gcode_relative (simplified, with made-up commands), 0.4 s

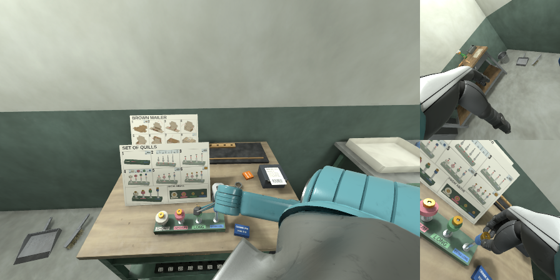R 306 -330 973, 1 1 -100, 72 -70 0, 13, tips 15 34 124, 25 62 125, 6 61 124. L 330 461 1231, 1 0 -100, -87 -50 -1, 96, tips 15 12 123, 21 -106 124, 4 -106 125. Base. Head -46 36. Camera 87 -62 1541, 56 -58 -59, -72 -70 0

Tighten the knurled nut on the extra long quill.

T1 G91 G1 X-0.9 Y0.9 Z1.0 A0.0 B0.2 C-3.7 S0.0
